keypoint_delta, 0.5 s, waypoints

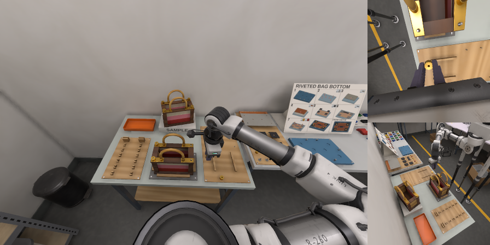R 109 509 309, 0 100 0, -6 0 100, 18. Base. Camera 664, 0 70 72, 100 0 0

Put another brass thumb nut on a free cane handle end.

R466456534516500528486500473 B500500500
